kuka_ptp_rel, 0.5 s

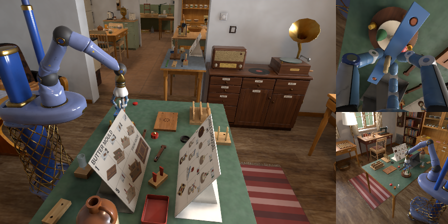R joints 27 36 40 108 -29 51 27, 485 24 163, -7 -1 -100, 100 1 -7, 24, tips 0 -27 146, 13 11 143, -12 11 144. Torso joints 575. Base. Camera 896 -1120 801, -8 87 -49, 99 10 1

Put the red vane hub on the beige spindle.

GRIP(54.1)
SET_thumb({thumb_x 0.0, thumb_y -11.1, thumb_z 2.1})
SET_index({index_x 11.9, index_y 5.6, index_z 1.9})
SET_middle({middle_x -12.5, middle_y 6.7, middle_z 1.8})
